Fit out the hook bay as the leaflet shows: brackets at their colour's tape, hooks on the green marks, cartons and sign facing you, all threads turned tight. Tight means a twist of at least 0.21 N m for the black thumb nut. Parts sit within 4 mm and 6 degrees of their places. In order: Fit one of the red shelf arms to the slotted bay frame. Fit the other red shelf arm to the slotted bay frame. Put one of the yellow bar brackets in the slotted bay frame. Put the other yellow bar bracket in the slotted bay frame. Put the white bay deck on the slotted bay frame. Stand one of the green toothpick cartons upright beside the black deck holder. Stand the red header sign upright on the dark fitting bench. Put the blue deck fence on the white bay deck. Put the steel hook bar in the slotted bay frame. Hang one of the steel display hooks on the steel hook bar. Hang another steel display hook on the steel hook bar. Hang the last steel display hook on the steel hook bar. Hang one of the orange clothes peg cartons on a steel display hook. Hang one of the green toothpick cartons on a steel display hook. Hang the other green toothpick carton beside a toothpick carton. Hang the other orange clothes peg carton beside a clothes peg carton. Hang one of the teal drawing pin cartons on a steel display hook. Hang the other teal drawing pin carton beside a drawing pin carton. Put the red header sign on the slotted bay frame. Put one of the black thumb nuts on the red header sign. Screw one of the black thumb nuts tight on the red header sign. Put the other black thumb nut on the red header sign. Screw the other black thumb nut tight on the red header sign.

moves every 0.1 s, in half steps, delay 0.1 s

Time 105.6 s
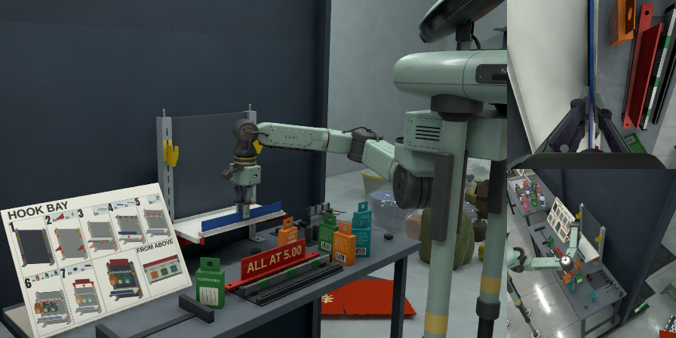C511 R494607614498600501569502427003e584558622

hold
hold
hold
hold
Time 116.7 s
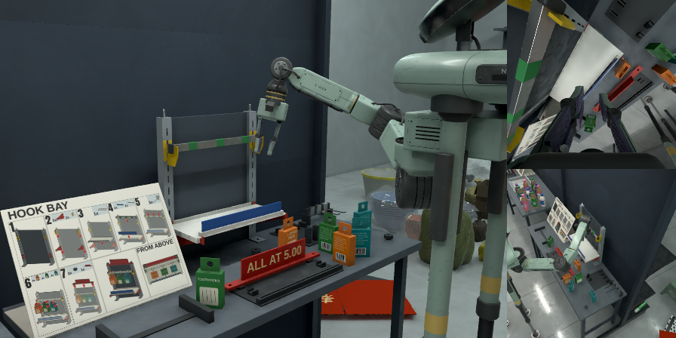C511 R510564636479597491597519485026e602542619

R539584551522450495500
R539580553520454495500
R545580552520456495500
R553574547518460496500
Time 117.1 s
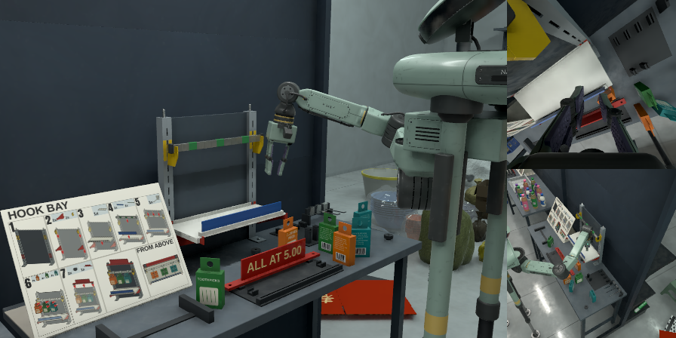C511 R519582647483599499596516523026e611549620

R556566539514466496500
R546548526510478497500
R532532516506486497500
R515514506
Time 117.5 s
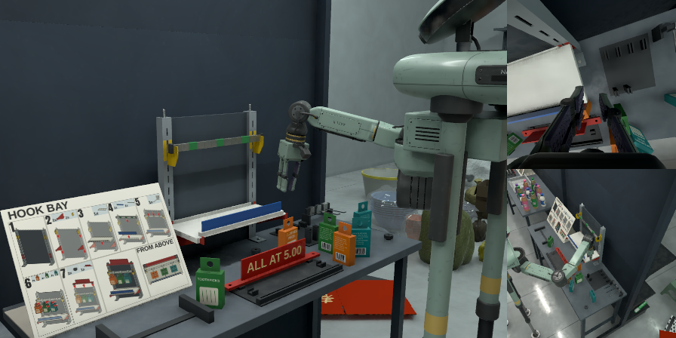C511 R530596655485599506588510547026e621556620

hold
hold
R500500500
hold
B500496500
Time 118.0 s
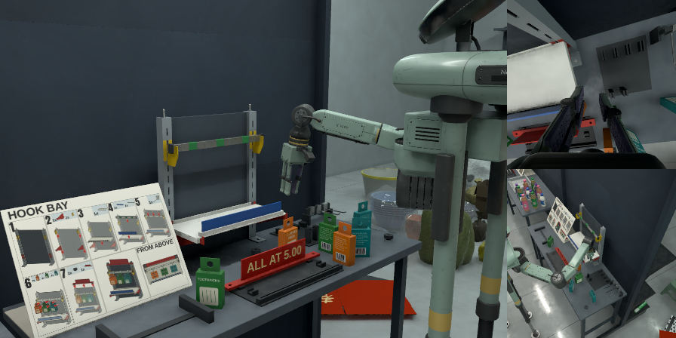C511 R531598656486599506586509550026e622557619

B501490500
B501483500
B501477500
B502472501
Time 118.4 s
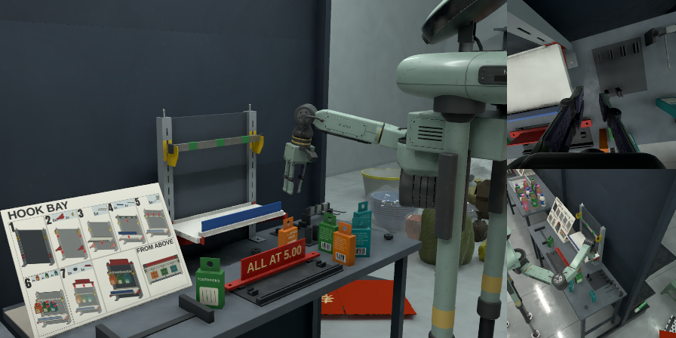C511 R535598660486599507586509550026e625557622

B502467501
B502463500
B502460500
B502459500
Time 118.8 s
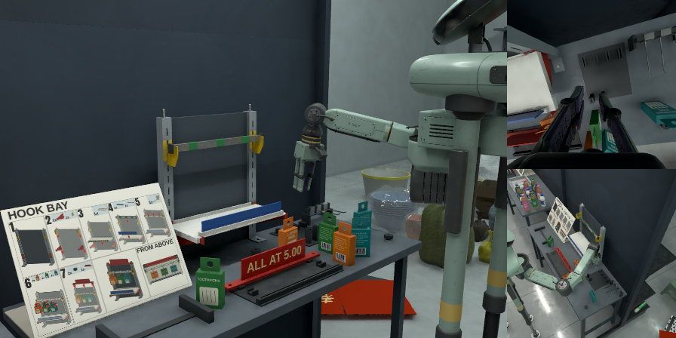C511 R543598668486599506586509550026e634557632

B502460501
B503462501
B503463501
B502467500
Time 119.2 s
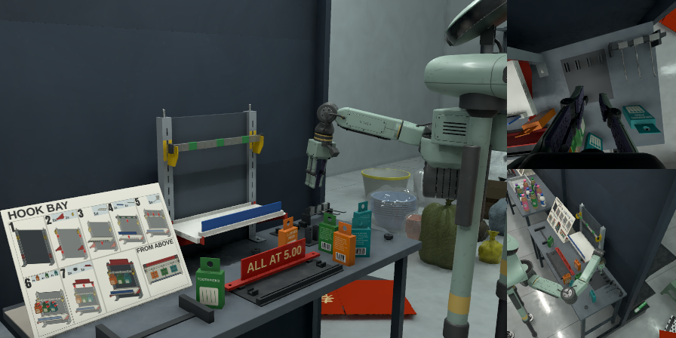C511 R556598682486599506586509550026e646557645

B501471500
B501477500
B501484500
B501490500
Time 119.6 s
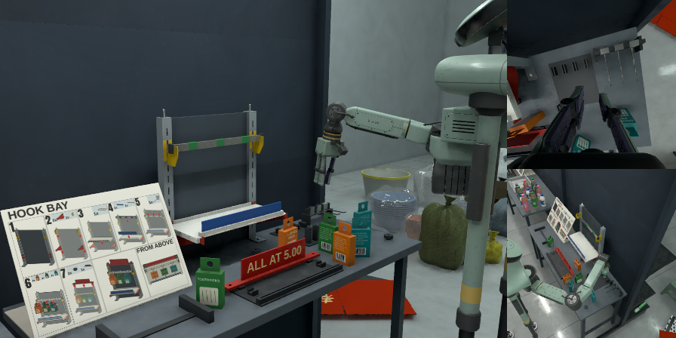C511 R564598691486599506586509550026e654557654

hold
hold
hold
hold
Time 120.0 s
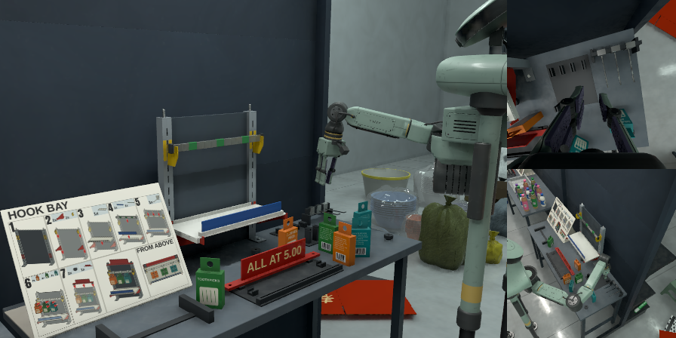C511 R565598692486599506586509550026e656557656

hold
R500490512500498500496
R499486526502496500500
R500504546504492497500
